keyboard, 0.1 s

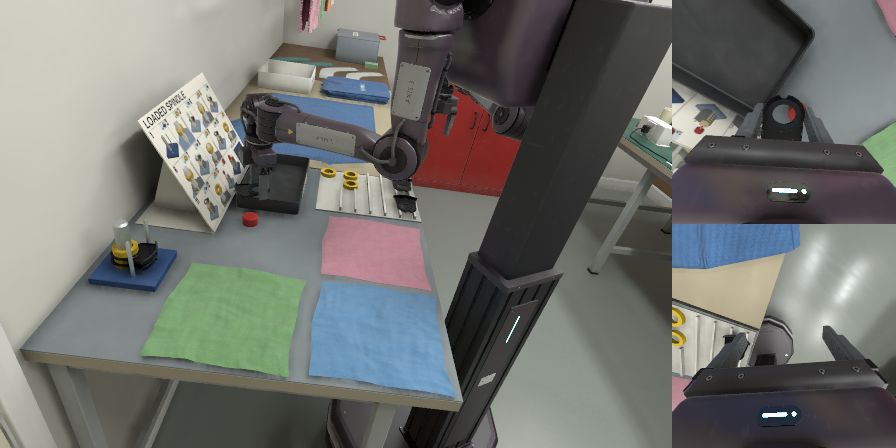R 377 458 1311, 0 100 0, 91 0 42, 110. L -133 526 932, 0 100 1, 45 0 -89, 57. Base. Camera 606, 7 55 84, 99 -12 0

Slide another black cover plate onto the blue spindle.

L> a5 r1 s8 q4 x10
